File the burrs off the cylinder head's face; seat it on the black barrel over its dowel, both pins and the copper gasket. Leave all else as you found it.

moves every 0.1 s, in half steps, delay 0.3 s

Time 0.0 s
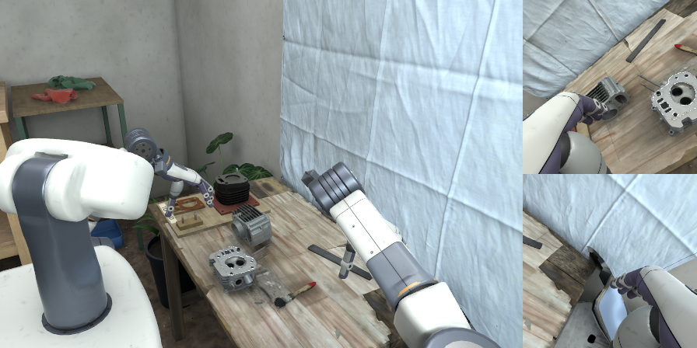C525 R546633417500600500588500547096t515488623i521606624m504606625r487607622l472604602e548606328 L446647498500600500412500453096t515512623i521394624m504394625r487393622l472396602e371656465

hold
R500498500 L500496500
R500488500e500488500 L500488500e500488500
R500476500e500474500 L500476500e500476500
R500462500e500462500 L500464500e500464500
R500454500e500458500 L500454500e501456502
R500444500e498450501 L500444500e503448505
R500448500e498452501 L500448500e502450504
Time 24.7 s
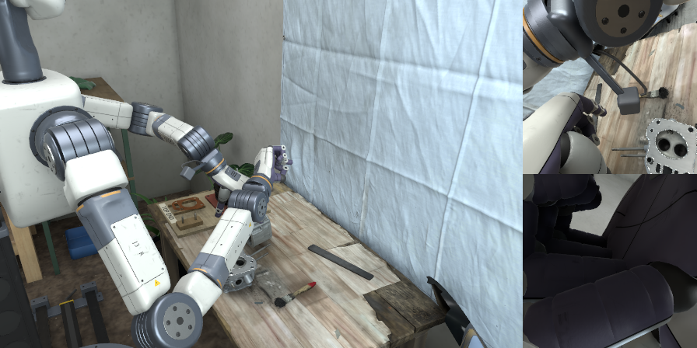C525 R513620504579520559461442572000t521544580i517548625m506544574r490540566l478539560e454641386 L480648489504600509404501529072t515512623i515395624m506457575r490460567l479461559e406604560

R483546452501496564500e464498476
R480536456504496557500e467498477
R478526460505496550500e471498480
R477518462505494545500e474498482
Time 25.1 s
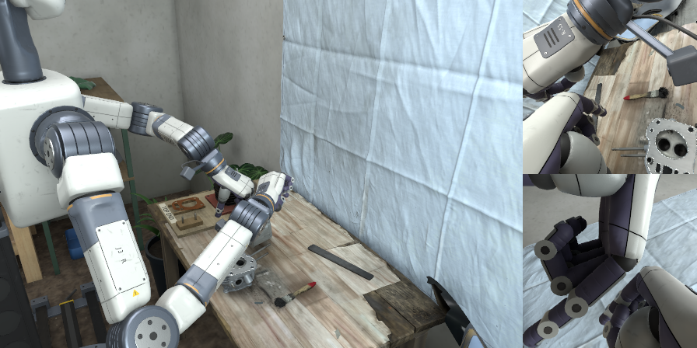C525 R510637492557556560491432573000t521544580i517548625m506544574r490540566l478539560e445640378 L480648489504600509404501529072t515512623i515395624m506457575r490460567l479461559e406604560

R477512467503494539500e477496483
R477508471505494534500e482494485
R480504477505496529500e483494486
R482500480505496525500e487494489
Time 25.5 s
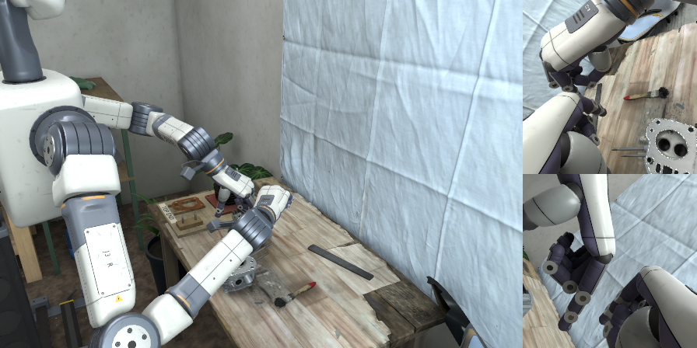C525 R504642484533570563512430571000t521544580i517548625m506544574r490540566l478539560e439640374 L480649489504600509404501529072t515512623i515395624m506457575r490460567l479461559e406604560

R487498484503496519500e491496491
R489500488502496512500
R493500492502498508500
hold
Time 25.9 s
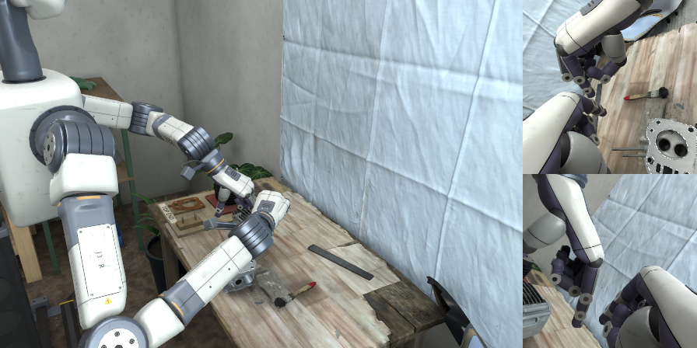C525 R499643480516573567524432569000t521544580i517548625m506544574r490540566l478539560e435639371 L480648489504600509404501529072t515512623i515395624m506457575r490460567l479461559e406604560

hold
hold
hold
hold
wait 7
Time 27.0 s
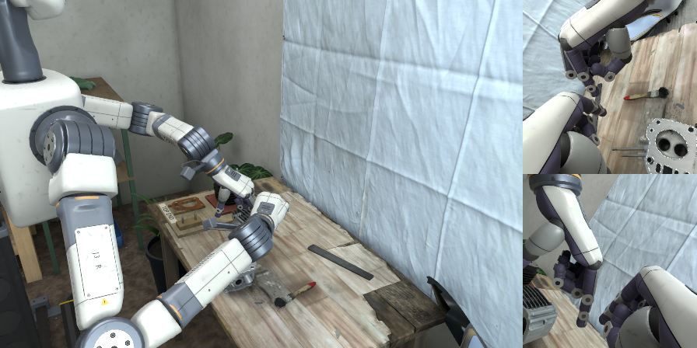C525 R498643479512573568526432569000t521544580i517548625m506544574r490540566l478539560e434638370 L480648489504600509404501529072t515512623i515395624m506457575r490460567l479461559e406604560

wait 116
R482512496 L500512500500504500500t500498501i500504501
R462526494 L500526500501510502500t500488502i500517499
R438542491 L500544500499518503500i500517498
R423552488 L500556500499522503500t500487501i500514493
R415556487 L500562500496524502500i501513484
R416556489 L500560500496524502500i501511486
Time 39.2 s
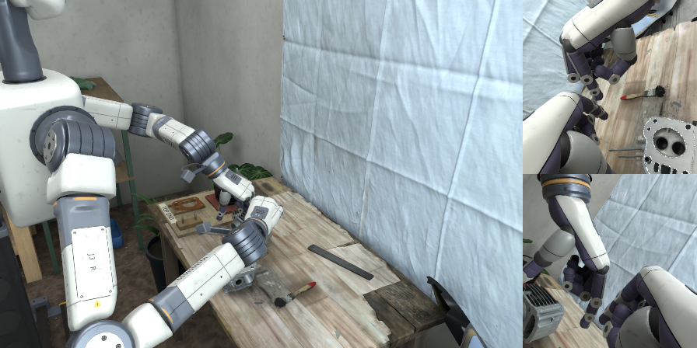C525 R493646478512573568526432568000t521544580i517548625m506544574r490540566l478539560e430639369 L480652489503600509406500533061t515507624i515406625m506457575r490460567l479461559e406605560

R432546492 L501548502499520503500t500499497i501510490
R450534493 L500532500499514503500t500495493i501509497
R475518496 L502516499500508500500t500490486i501511500
Lt500489483i500505500
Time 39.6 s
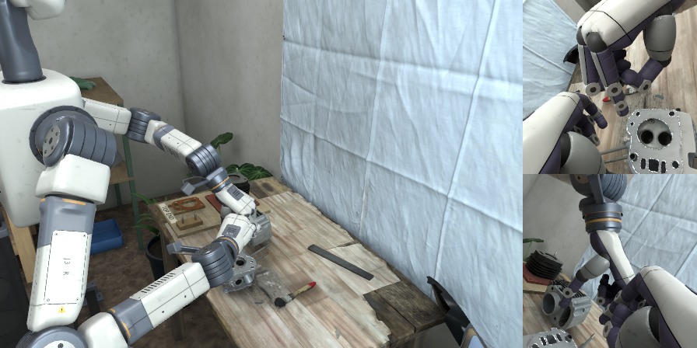C525 R477657475512573568526432568000t521544580i517548625m506544574r490540566l478539560e412640368 L480664488503600507412499548041t515496625i516423609m506457575r490460567l479461559e403610560

Lt501490487i501505500
Lt501491494
Lt501489498
Lt500496499i500503499m500500499r500500499
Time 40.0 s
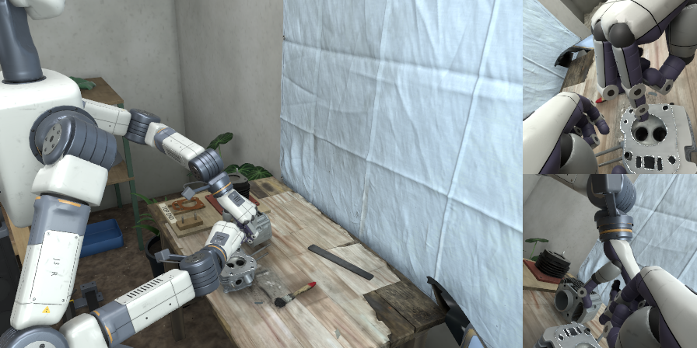C525 R472660475512573568526432568000t521544580i517548625m506544574r490540566l478539560e404640369 L480667489503600507415499552026t516486613i517433608m506457574r490460567l479461559e403611559

Lt501489496i502513494m500500497r500500497l500500498
Lt501498500i499500500m500499500r500500499l500500501
Lt501498501i500498502m500500501r500500501l500500501
R499510507 L496512502t501499502i499494503
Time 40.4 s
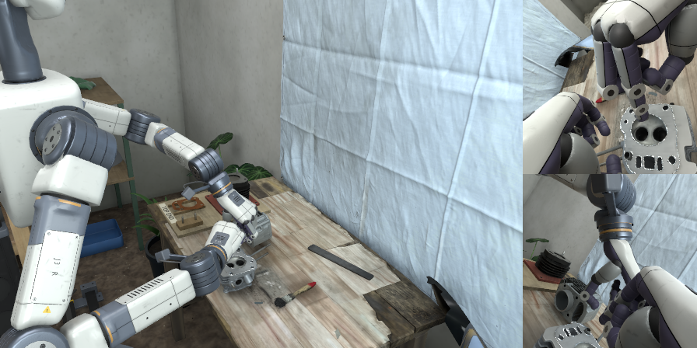C525 R472660475512573568526432569000t521544580i517548625m506544574r490540566l478539560e404640369 L480667489503600507415499552014t517475606i518436607m506457574r490460566l479461559e403611559

R498526517 L495532503t500502501m500500499r500500499l500500499
R499540528 L494544506e492516498
R501550531498500501500 L494542506498500501500t500499500m500500501r499500500l501500500
R500548530 L496532505t500497500m500500501r500500501
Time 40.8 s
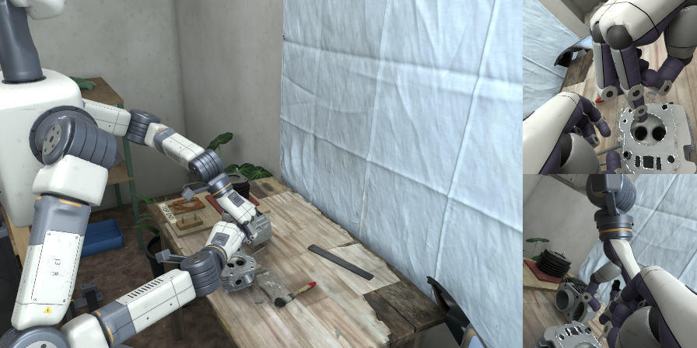C525 R472661476512573568526432568000t521544580i517548625m506544574r490540566l478539560e404640369 L480668489503600507415499552009t518471606i518437608m506457574r490460566l479461560e403611560

R501538522 L496526502l500500501
R501526513 L498516501
R499522507
R500520504 L501504502
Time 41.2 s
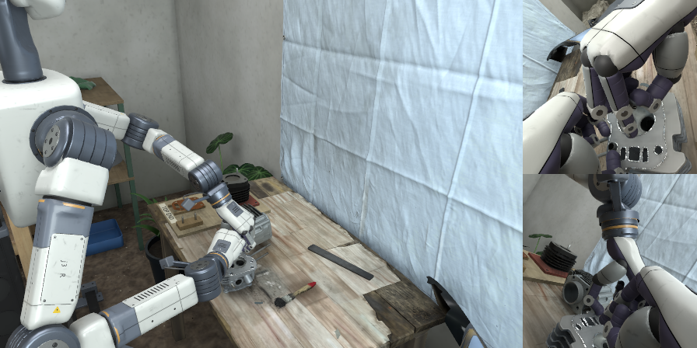C525 R472671481512573567526433569000t521544580i517548625m506544574r490540566l478539560e405644375 L479676490502600506415499552009t518471607i518437608m506457574r490460566l479461560e401614559

R500520504
R500516504
hold
hold
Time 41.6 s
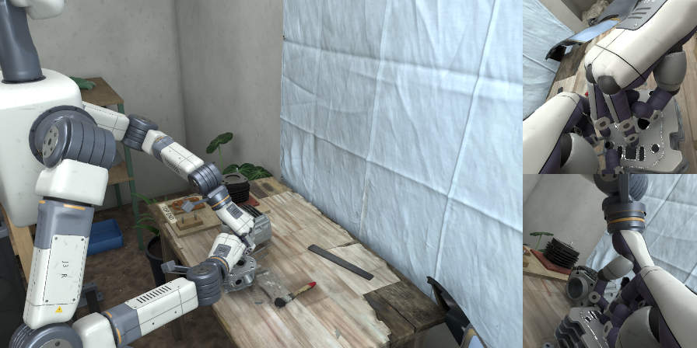C525 R472674483512573567526432569000t521544580i517548625m506544574r490540566l478539560e404646378 L479677490502600506415499552008t518470606i518437608m506456574r490460566l478461560e401615559

L503500501t500497500i500505500
L503498501
L503496501t500497500
Ri500499500 Lt500497500i501505500
Li501505500
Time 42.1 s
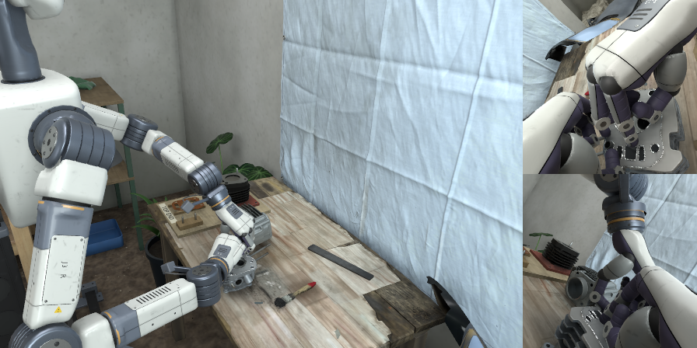C525 R472675483512573568526432568000t521544580i517549625m506544574r490540566l478539560e404647379 L479677490502600506415499552006t518468606i518439608m506456574r490460566l478461560e401615559

Ri500497499 Lt500497500i501505500
Ri500498499 Lt500500499i500502498
Lt501491495i502511493m500500498r500499498l501500498
Lt503481487i504520485m500500497r500500497l501500497
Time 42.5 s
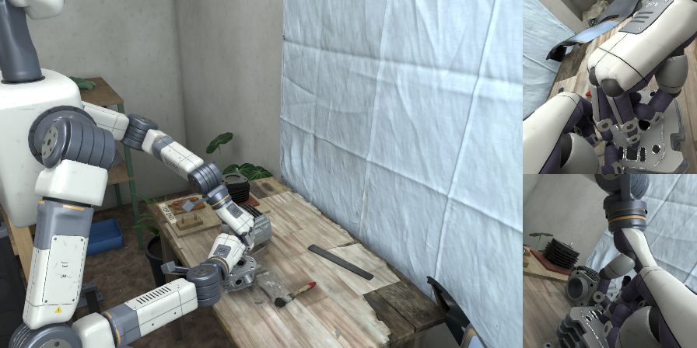C525 R472675483512573568526432568000t521544580i517548625m506544574r490540566l478539560e404647379 L479676489503600506415499552000t518465606i519443608m506456574r490460566l478461560e401615559

Ri499500500 Lt504474481i506525478m500500497
Lm500500497r500500497l501500497
Lt504472479i506527476m500500497r500500497
Ri500499500 L501502502m500500497l501500498
Lm500500497r500500497l500500498
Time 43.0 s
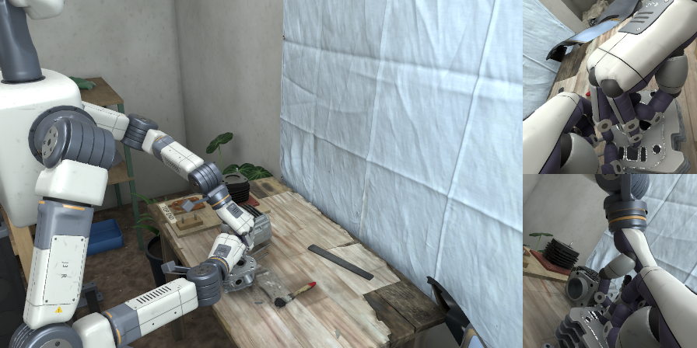C525 R472675483512573568526432568000t521544580i517547624m506544574r490540566l478539560e404647379 L479676490503600506415499552000t518464606i519444608m506456571r490460563l479461557e401615559

Li507528475m500500497l500500498
hold
Lm500500497r499499498l500499498
hold
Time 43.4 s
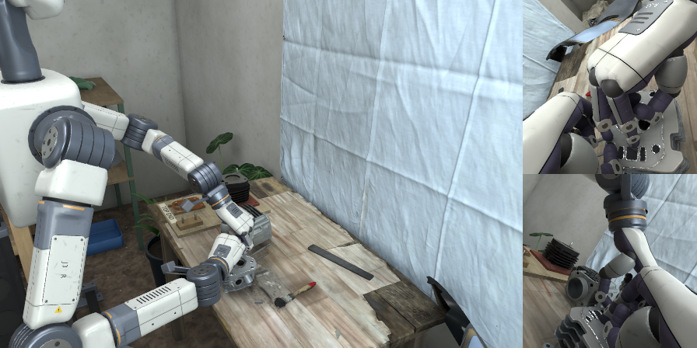C525 R472675483512573568526432568000t521544580i517548625m506544574r490540566l478539560e404647379 L479676490503600506415499552000t517463606i519443609m506456568r491460560l480461555e401615559

L503500501
L503498501m500499498r500499499l500499499
L503496501
L503494501
Ri500498499 L503492501r500499499l500499499
hold
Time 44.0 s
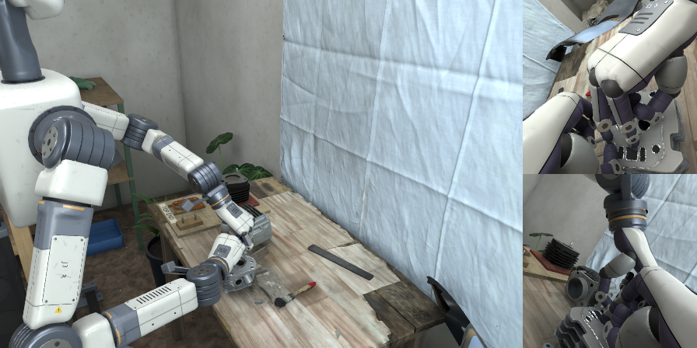C525 R472675483512573568526432568000t521544580i517548625m506544574r490540566l478539560e404647379 L479676489502600506415499552000t517463606i519443609m506456564r490459557l479460552e401615559

Ri500497499
hold
hold
L501494497
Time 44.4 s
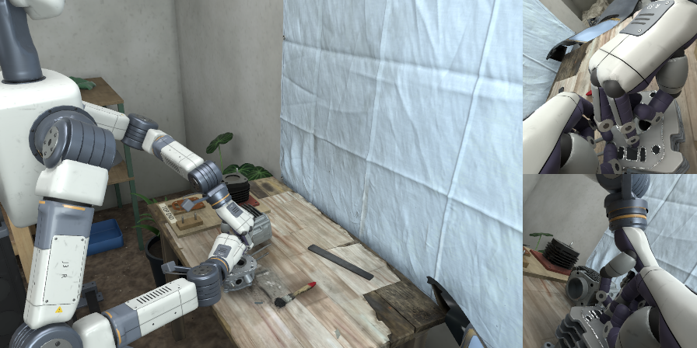C525 R472675483512573568526432568000t521544580i517550625m506544574r490540566l478539560e404647379 L479676490502600506415499552000t517463607i519443609m506455562r490458556l478458551e401615559

Ri501494498
hold
Ri501493497
Ri501492497
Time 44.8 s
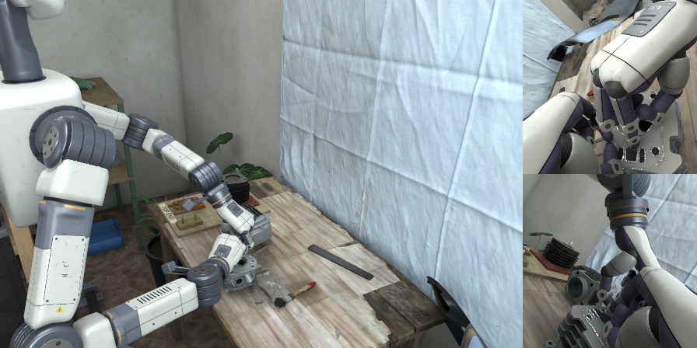C525 R472675483512573568526432568000t521544580i517551625m506544574r490540566l478539560e404647379 L479676490502600506415499552000t517462607i518443609m506455562r490458556l478458551e401615559

Ri501493497
Ri502488496 L498494496
Ri502487495 L499492498
Ri502490496
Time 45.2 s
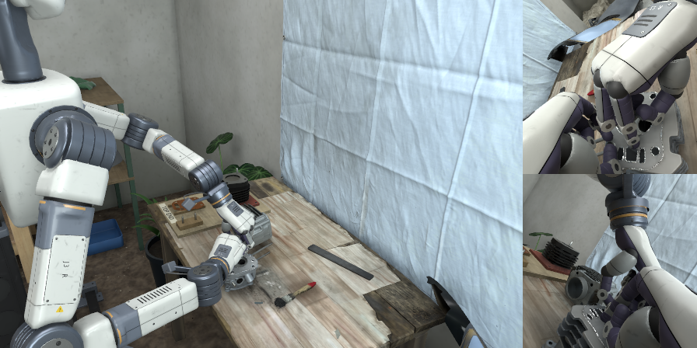C525 R472675483512573568526432568000t521544580i517551625m506544574r490540566l478539560e404647379 L479675490502600506415499552000t517462607i518443609m506455562r490458556l478458551e401614559

R497514499498500501500
hold
Ri502487495
Ri502486495
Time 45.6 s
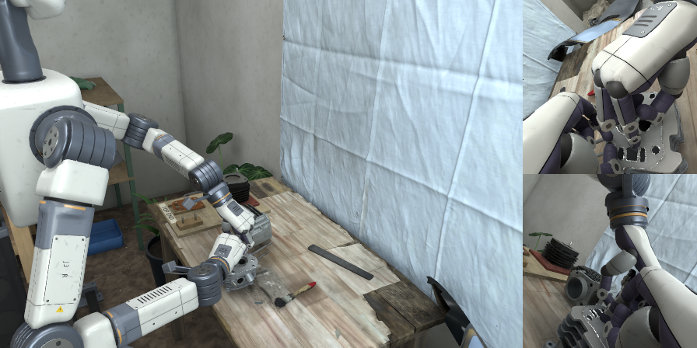C525 R473675484512572568526432568000t521544580i517550625m506544574r490540566l478539560e404647379 L479675490502600506415499552000t517462607i518443609m506455562r490458556l478458551e401614559

Ri503485494
Ri502487494
L499492498
Ri500487495
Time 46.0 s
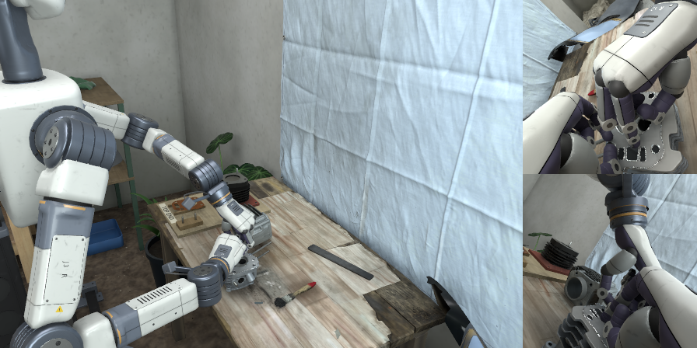C525 R473675483512572568526432568000t521544580i517551625m506544574r490540566l478539560e404647379 L479675490502600506415499552000t517462607i518443609m506455562r490458556l478458551e401614559

Ri503486495 L502490499
Ri503486494 L502494499
Ri502486494 L500496500
L500496500
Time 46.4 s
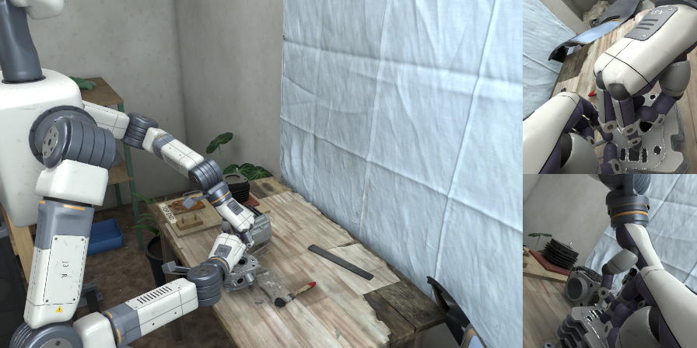C525 R472675484512572568526432568000t521544580i517549625m506544574r490540566l478539560e404647379 L479674490503600506415499552000t517462607i518443609m506455562r490458556l478458551e401614560

L500492500
L503492501
hold
Ri497488494 L501500502t505474477r500499499
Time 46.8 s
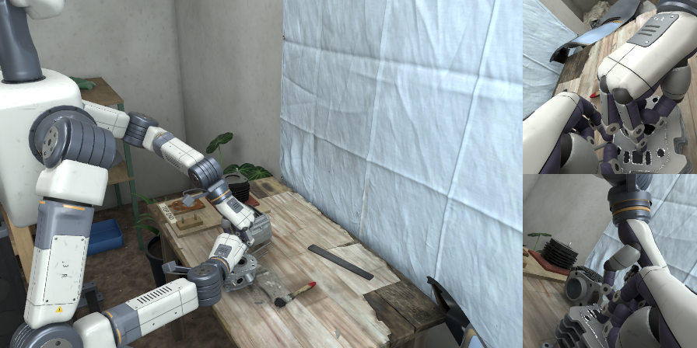C525 R473675483512572568527431568000t521544580i521548625m506544574r490540566l478539560e404647379 L479673490503600506415499552000t517462607i518443609m506455562r490458556l478458551e401613560

hold
Ri498488494
Ri499487494
Ri501486494
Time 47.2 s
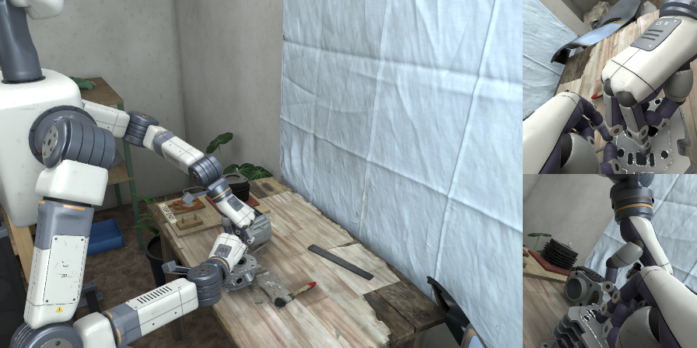C525 R472675484512572568527432568000t521544580i522547625m506544574r490540566l478539560e404647379 L479671490503600506415499552000t517462607i518443609m506455562r490458556l478458551e401613560

Ri504486494
Ri503488494 L504504500
hold
Ri502489495
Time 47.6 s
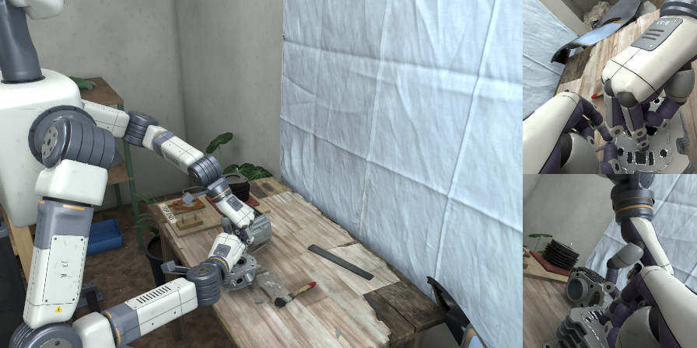C525 R472674484512572568526431568000t521544580i517547624m506544574r490540566l478539560e404647379 L479671490503600506415499552000t517462607i518443609m506455562r490457555l478458551e401613560

Ri502489495
hold
Ri502486494 Lt505474477i507528475
R495502496 L501482502t505477481i506525479
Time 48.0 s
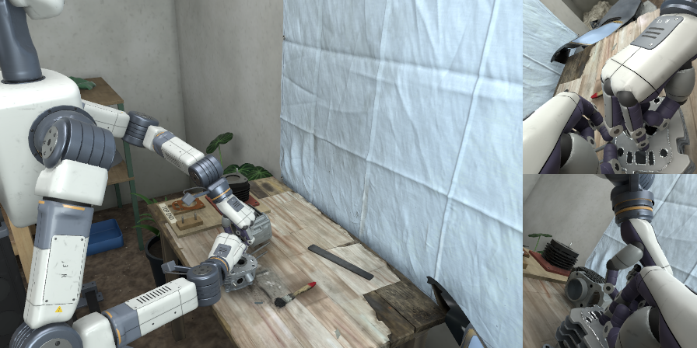C525 R472674484512572568526431568000t521544580i517547624m506544574r490540566l478539560e404647379 L479672490503600506415499552000t517462607i518443609m506455562r490457555l478458551e401613560

R498480488i501487494 L501460502500498500500t504481485i505522483m500499499r499499499l500499499
R506452478496500502500 L500442525500490500500t503485489i504518487m500499498
R516424475496502502500i500498499 L492438555499478498500t501489492i503514491e479468544
R541440491489506504500i499505502 L484452579499468498500t500493495i502510494
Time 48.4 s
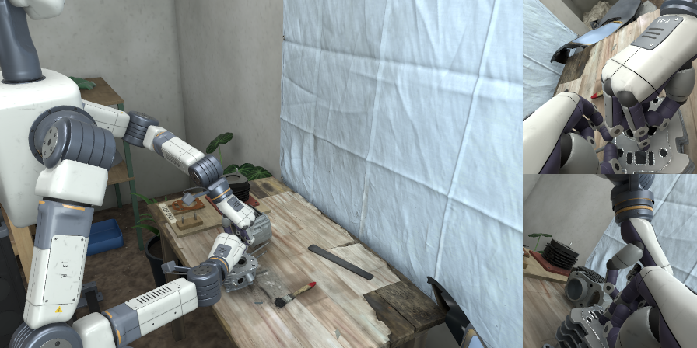C525 R472674483512572568527432568000t521544580i518545623m506544574r490540566l478539560e404647379 L479671490503600506415499552000t517463607i519443609m506455562r490457555l478458551e402612560

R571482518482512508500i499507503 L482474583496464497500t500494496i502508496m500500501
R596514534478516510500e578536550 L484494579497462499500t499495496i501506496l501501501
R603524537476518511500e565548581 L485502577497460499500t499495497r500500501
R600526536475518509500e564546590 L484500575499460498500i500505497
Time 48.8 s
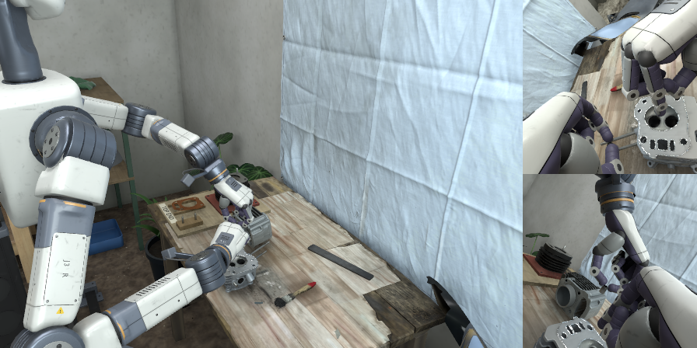C525 R476663479512576564529435571000t521543581i518542622m506544574r490540566l478539560e411642371 L478659499503600506409500540000t519464607i518444609m506454561r490456555l478457550e398607567

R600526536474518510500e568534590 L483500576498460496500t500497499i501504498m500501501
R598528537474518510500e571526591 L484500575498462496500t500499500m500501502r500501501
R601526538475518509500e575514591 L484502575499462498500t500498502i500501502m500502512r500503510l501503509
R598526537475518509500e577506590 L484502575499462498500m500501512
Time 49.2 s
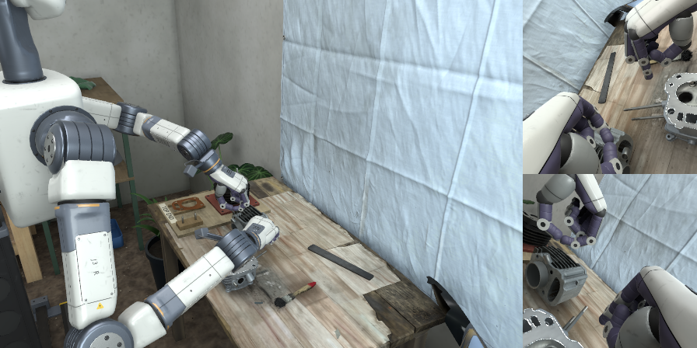C525 R493667485512584552539448576000t521544580i517548625m506544574r490540566l478539560e426650384 L475659513503600505402502518000t518462605i519448606m506454562r490457555l478458551e389609574

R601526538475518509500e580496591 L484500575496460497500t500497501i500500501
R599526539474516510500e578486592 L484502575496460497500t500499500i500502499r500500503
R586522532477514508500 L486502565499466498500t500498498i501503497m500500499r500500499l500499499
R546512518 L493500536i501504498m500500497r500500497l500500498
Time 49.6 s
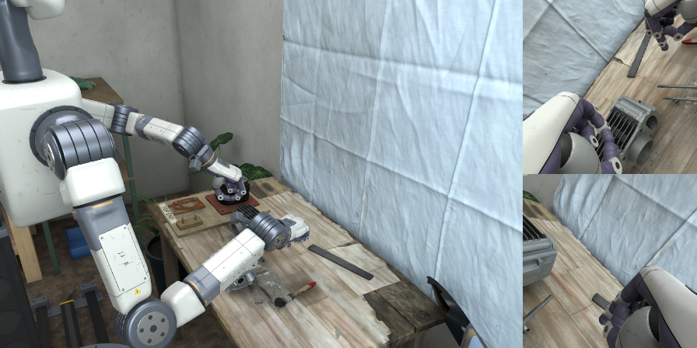C525 R516673493511594533553467578000t521544580i517548625m506544574r490540566l478539560e442653402 L472658530504600504401504487000t518461606i519448608m506457571r490460563l479461557e381610578

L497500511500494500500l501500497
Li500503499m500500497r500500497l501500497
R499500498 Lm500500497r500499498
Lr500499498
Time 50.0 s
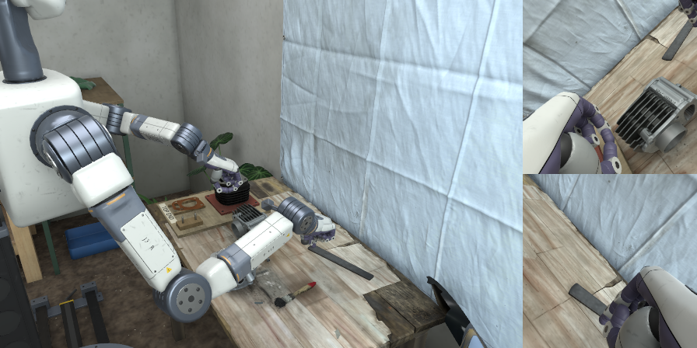C525 R532678499507598518562481576000t521544580i517548625m506544574r490540566l478539560e455650417 L469659542504600503406505466000t518460606i520449608m506456573r490460564l479461559e375611581

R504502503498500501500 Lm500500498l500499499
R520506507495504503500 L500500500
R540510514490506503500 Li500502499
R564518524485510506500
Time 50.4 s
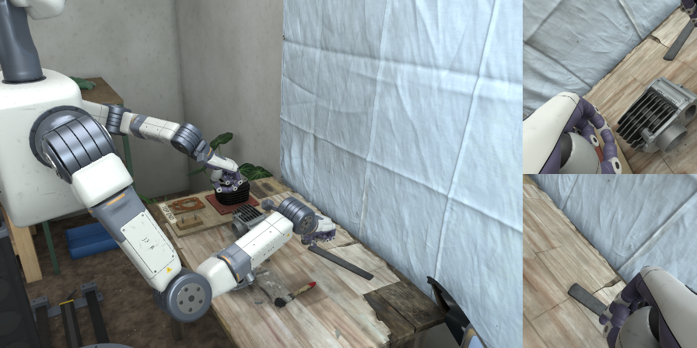C525 R532678498508598518562481576000t521544580i517548625m506544574r490540566l478539560e454650417 L469659542504600503406505465000t518461606i519449608m507456569r490459561l479461556e375611581

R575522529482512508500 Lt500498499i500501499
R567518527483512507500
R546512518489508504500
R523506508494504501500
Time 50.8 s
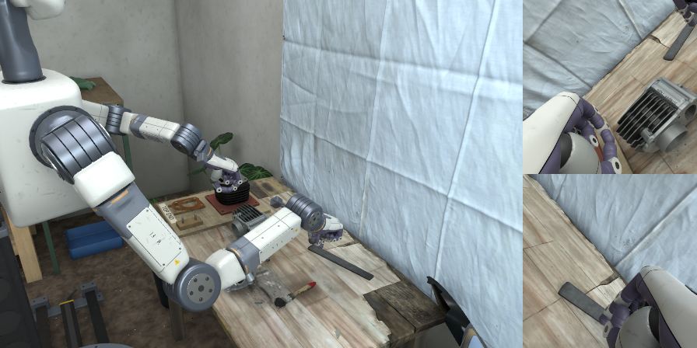C525 R539680501506599512565487575000t521544580i517548625m506544574r490540566l478539560e460647423 L469658542504600503406505465000t518461606i519449608m507456568r490459561l479460555e375611581

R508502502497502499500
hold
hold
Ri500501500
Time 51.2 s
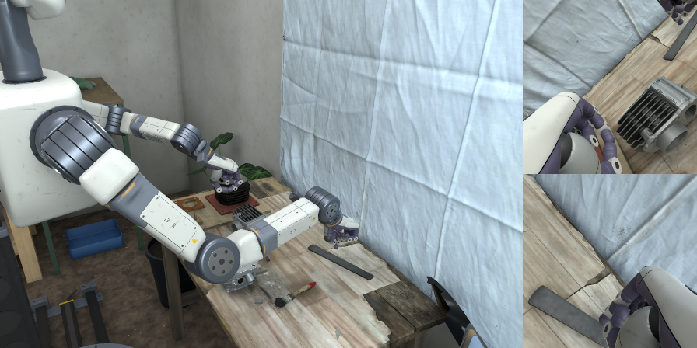C525 R549683504502600503570496572000t521544580i517548625m506544574r490540566l478539560e468640434 L469659542504600503406505465000t518461606i519449608m507456568r490459561l479460555e375611581

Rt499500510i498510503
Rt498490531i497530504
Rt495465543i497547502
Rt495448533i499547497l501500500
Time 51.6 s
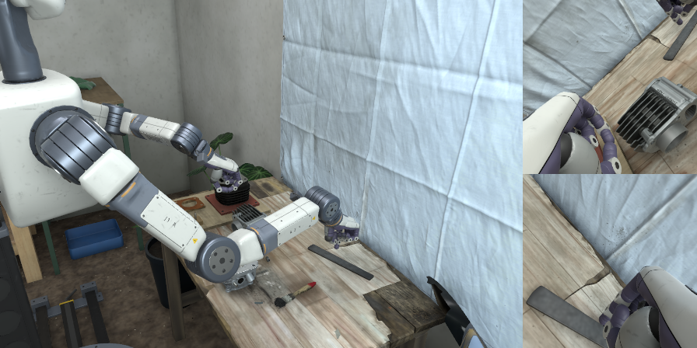C525 R549683504503600503570496571000t521544580i517548624m506544574r490540566l478539560e468640434 L469659542504600503406505465000t518461606i519449608m507456568r490459561l479460555e375611581

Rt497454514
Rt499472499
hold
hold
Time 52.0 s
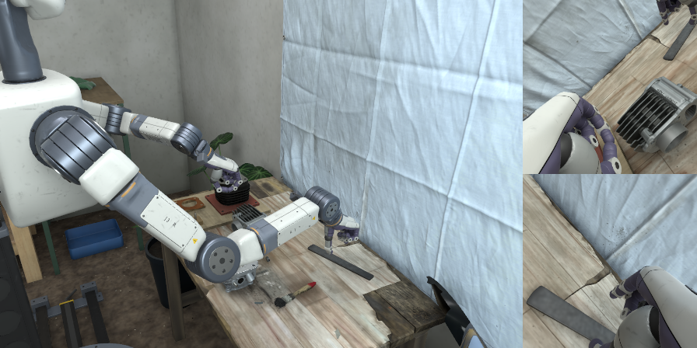C525 R549683504503600503570496571050t516506626i515597626m506544574r490540566l478539560e468640434 L469659542504600503406505465000t518461606i519449608m507456568r490459561l479460555e375611581

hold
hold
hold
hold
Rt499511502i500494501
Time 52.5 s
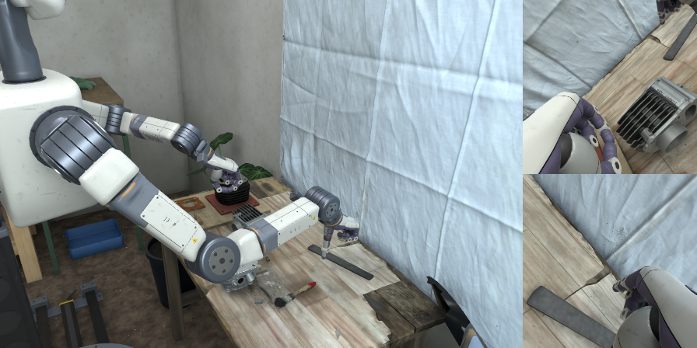C525 R549683504503600503570496571071t516488623i515603624m506544574r490540566l478539560e468640434 L469659542504600503406505465000t518461606i519449608m507456568r490459561l479460555e375611581

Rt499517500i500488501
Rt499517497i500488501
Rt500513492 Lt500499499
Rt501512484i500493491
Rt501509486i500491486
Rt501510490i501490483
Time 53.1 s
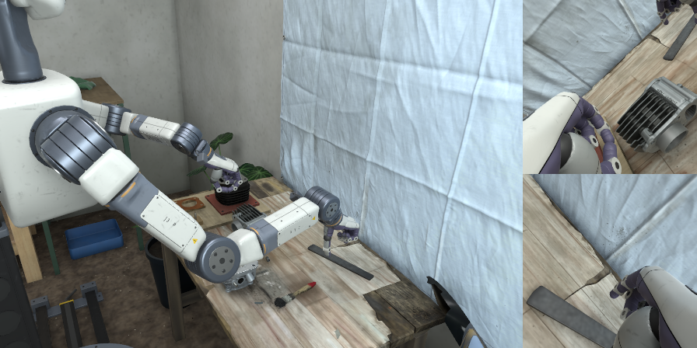C525 R549683504503600503570496571047t515505622i515590626m506544574r490540566l478539560e468640434 L469659542504600503406505465000t518461606i519449608m507456568r490459561l479460555e375611581

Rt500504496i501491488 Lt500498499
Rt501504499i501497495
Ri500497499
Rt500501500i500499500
